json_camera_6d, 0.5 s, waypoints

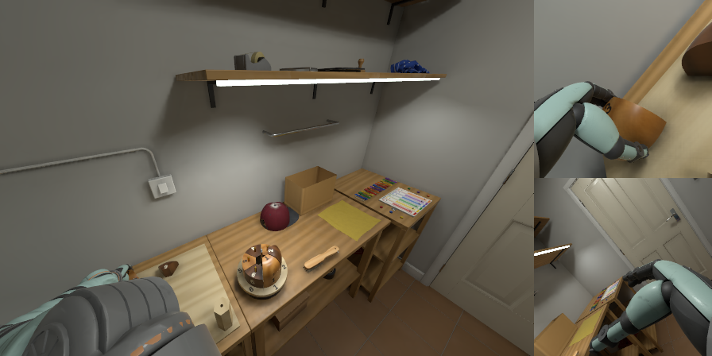R 426 434 160, -25 -45 86, 97 -18 18, 81, tips 13 -10 103, 18 89 104, 3 90 105. L -555 414 720, -6 81 59, 45 55 -70, 50, tips 13 -6 105, 17 -68 105, 3 -69 105. Base. Head 46 28. Camera 1538, -1 -88 -48
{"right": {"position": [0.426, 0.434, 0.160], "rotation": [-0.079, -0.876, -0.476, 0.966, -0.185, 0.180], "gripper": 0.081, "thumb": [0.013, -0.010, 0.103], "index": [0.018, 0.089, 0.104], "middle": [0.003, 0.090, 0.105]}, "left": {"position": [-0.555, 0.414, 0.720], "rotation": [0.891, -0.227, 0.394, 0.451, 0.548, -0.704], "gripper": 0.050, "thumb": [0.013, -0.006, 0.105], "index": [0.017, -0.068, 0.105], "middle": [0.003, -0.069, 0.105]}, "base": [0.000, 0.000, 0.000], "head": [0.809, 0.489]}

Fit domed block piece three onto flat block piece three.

{"right": {"position": [0.427, 0.434, 0.159], "rotation": [-0.078, -0.876, -0.475, 0.966, -0.184, 0.180], "gripper": 0.081, "thumb": [0.013, -0.010, 0.103], "index": [0.018, 0.089, 0.104], "middle": [0.003, 0.090, 0.105]}, "left": {"position": [-0.576, 0.392, 0.619], "rotation": [0.566, -0.403, 0.720, 0.818, 0.380, -0.431], "gripper": 0.035, "thumb": [0.014, -0.028, 0.102], "index": [0.017, -0.055, 0.104], "middle": [0.003, -0.060, 0.103]}, "base": [0.000, 0.000, 0.000], "head": [0.808, 0.488]}
